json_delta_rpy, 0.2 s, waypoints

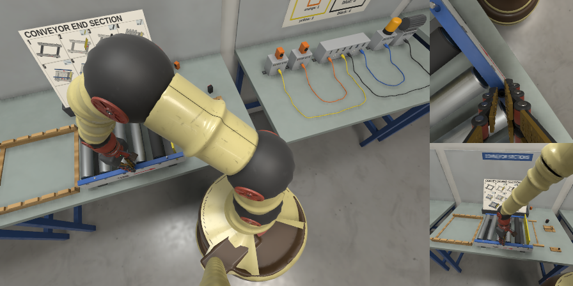R 466 248 104, 0 0 -100, -58 81 0, 10. Base. Camera 24 155 905, 34 -28 -90, -62 -78 0

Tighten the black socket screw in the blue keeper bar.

{"arm": {"position": {"x": 1.1, "y": 0.8, "z": -0.6}, "rotation": {"roll": 0.0, "pitch": 0.1, "yaw": -1.1}, "grip": 0.19}, "base": {"forward": 0.0, "left": -0.2, "turn_left": 0.0}}
